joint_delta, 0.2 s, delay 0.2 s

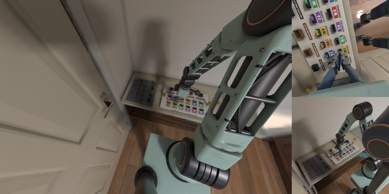R joints 2 28 9 128 -10 25 -76, 404 39 73, 0 0 -100, -100 -2 0, 3. Torso joints 439. Base. Camera -13 154 702, 52 15 -84, 28 -96 0

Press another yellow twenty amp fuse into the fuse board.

R499506499499497497499497 B500500500
